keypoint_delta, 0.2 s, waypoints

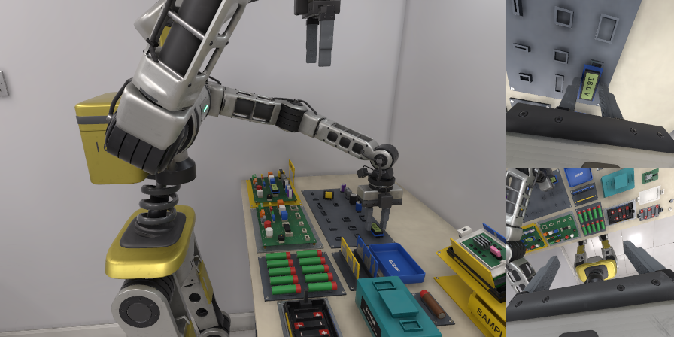R 124 26 660, 0 100 0, 3 0 -100, 110. L 342 495 824, 0 100 0, 100 0 8, 34. Base. Camera 523, -1 35 94, 100 3 0

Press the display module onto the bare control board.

R500500500 L499501501468499496535499502 B499500500
